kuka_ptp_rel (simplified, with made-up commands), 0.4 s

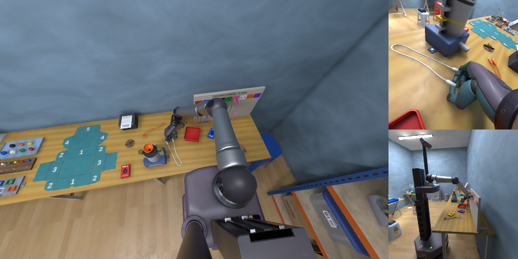R joints 1 95 44 56 -16 58 -90, 473 268 -5, -27 -12 -95, -40 92 0, 3, tips 18 33 106, 19 57 107, 6 43 74, -10 40 66, -22 39 60. Torso joints 792. Base. Camera 10 148 902, 51 -5 -86, -10 -99 0

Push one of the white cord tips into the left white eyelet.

GRIP(0.0)
SET_thumb({thumb_x 0.6, thumb_y 6.4, thumb_z -2.3})
SET_index({index_x 0.5, index_y -4.2, index_z -1.8})
SET_middle({middle_x 0.3, middle_y 0.0, middle_z -4.0})
SET_ring({ring_x 0.0, ring_y 0.0, ring_z -3.6})
SET_little({little_x 1.1, little_y 0.5, little_z -3.9})
